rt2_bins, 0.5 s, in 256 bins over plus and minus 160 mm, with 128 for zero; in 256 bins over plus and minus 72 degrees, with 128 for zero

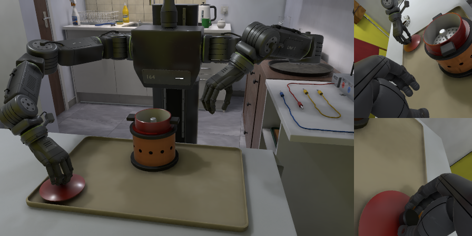R 622 -189 50, 1 3 -100, 34 94 3, 22, tips 12 21 104, 18 54 106, 3 56 106, -10 49 103, -23 51 92. L 479 208 219, 0 0 -100, -37 93 0, 27, tips 13 -19 104, 18 -60 105, 3 -59 105, -10 -60 102, -23 -61 92. Base. Camera 1182 211 503, -90 -14 -41, -16 99 0

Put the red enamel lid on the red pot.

0 109 148 201 128 128 128 237 130 135 125 128 124 127 128 125 127 128 127 128 128 127 128 128 128 128 128 128 128 168 128 128 128 128 128 128 128 128 128 128 128 128 128 128 128 128 128 128
